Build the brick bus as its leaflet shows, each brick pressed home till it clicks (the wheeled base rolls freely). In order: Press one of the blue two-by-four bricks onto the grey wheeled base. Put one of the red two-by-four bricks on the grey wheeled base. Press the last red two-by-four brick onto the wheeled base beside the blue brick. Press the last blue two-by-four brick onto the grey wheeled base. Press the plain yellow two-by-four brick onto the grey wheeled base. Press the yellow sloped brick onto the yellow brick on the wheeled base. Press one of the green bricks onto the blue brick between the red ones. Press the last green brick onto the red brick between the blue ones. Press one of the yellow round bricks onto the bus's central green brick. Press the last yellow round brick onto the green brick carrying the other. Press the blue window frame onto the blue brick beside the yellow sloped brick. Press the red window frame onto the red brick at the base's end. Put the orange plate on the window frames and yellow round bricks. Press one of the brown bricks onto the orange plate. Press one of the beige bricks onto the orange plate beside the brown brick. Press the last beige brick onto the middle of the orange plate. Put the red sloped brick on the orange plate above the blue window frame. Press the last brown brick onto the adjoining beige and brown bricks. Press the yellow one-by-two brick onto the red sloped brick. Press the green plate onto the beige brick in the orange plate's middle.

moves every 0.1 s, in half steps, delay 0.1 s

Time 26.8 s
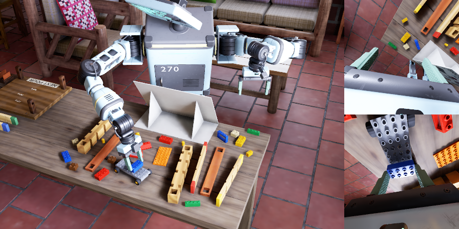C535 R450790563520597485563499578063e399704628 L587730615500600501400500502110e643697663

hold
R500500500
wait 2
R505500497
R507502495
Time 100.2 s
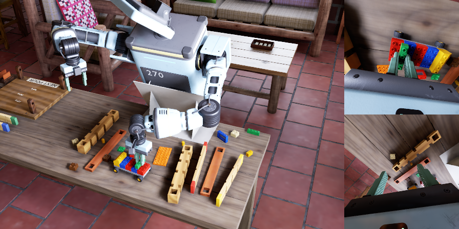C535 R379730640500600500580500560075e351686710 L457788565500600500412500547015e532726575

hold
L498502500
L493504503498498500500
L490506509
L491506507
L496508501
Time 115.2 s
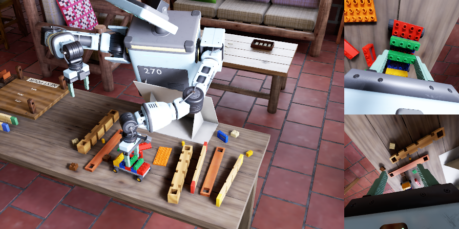C535 R385730628500600500566500575075e343686691 L447789570501600499453500412063e517727602

L502510500
L502514500
L502520502
L504526503
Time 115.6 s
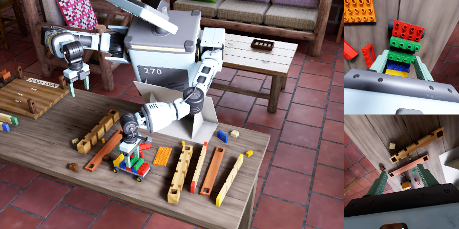C535 R385730629500600500566500575075e343686691 L447790570500600499453499412063e517728602

L504528503502498498500
L504530503
L504530503
hold
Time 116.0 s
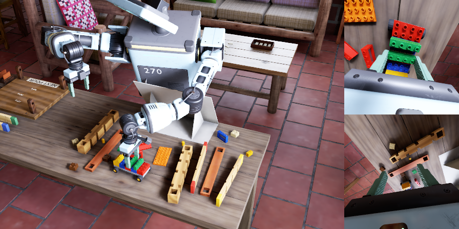C535 R385730629500600500566500575075e343686691 L447791570501600500454500411063e516728602

L506530501
hold
hold
L502516500
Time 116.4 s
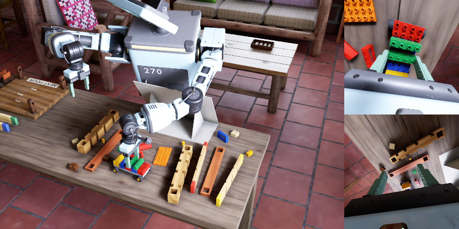C535 R385730629500600500566500575075e343686691 L447791570501600500454500411063e516728602

L500504500
L500502500
L500502500500500502512
hold
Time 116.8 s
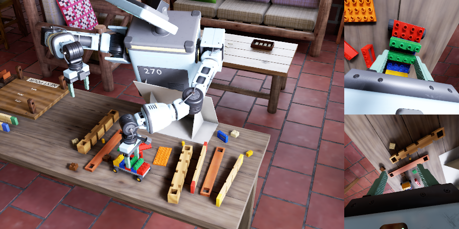C535 R385730628500600500566500575075e343687691 L447791570501600500454500411063e516728602

hold
hold
R500504500500500500460 L500498500
R506518499 L500492500
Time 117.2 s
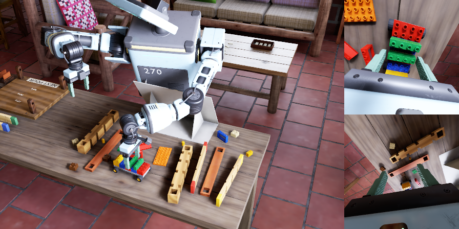C535 R385730628500600500566500575075e343686691 L447791570500600500454500411075e517729602

R511536498 L500484500
R519560495500498500500 L504472501e508480491
R525582494500496500500 L512460502
R530596493500496500500 L528446505
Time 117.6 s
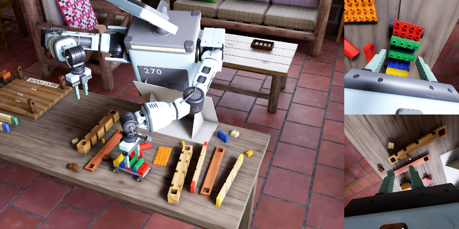C535 R387737628499600500566500575034e343688690 L447788570500600500454500411075e518727601

R534604494500496498500 L543438509
R536608492e507520459 L563432513
R534608492500496500500e507520457 L576432517
R534606492498496500500e512526451 L588436519
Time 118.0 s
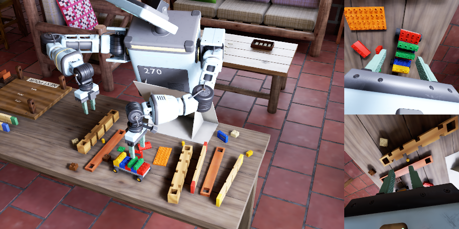C535 R393756626500600501564500577035e344693682 L454776571500600500454499411075e529722597

R534606494498496498500e517532448 L592440520
R532600493 L596448522
R529588495500498500500 L600452523e599478503
R523568496500498500500 L603456524
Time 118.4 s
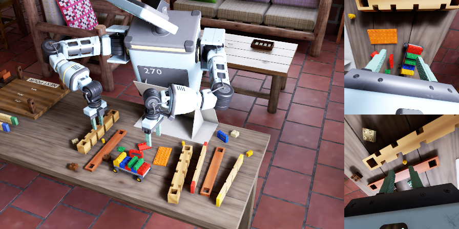C535 R400782624500600500562500578035e347699671 L475762576500600499454499411075e550718594

R515548496 L603458524
R507528497 L603458524e598470523
R502514498498498500500 L602458521e599456529
L604456522e597462537
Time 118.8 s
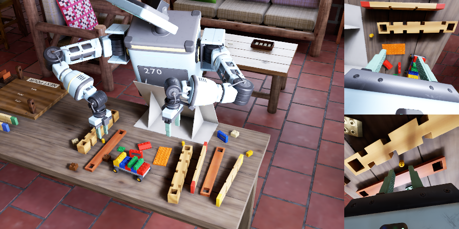C535 R404793624500600501562500579035e350704665 L495753580500600499454499411075e571713597

L603458524e590476542
L602458523e589482550
L602458521
L602456521
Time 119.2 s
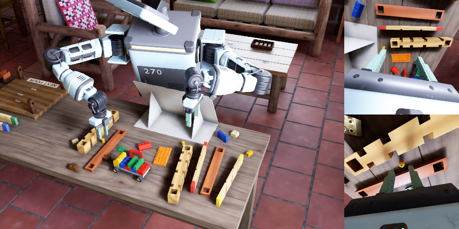C535 R404794624500600500561500579035e350705665 L519743585500600500454500411075e591706606

L602458523
L594460520500500500500
L582466518
L561476512
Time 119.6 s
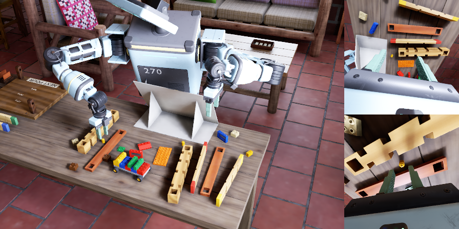C535 R404794624500600500561500579035e350705665 L540734590499600500454499411075e607703620

L539484509
L520492503
hold
hold
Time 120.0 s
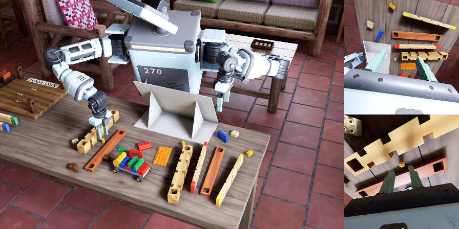C535 R404794624500600500561500579035e350705665 L550730592499600500454499411075e613702627

hold
hold
R497510504
R495522507
R495534507500502498500
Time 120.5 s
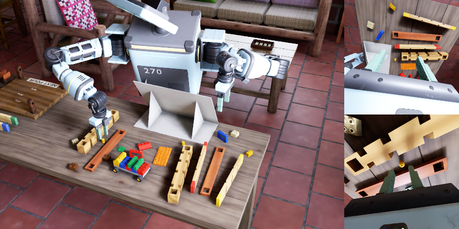C535 R404794624500600500561500579035e350705665 L550730592499600500454500411075e613702627

R497538504
R500532502
R502522500
R500512500
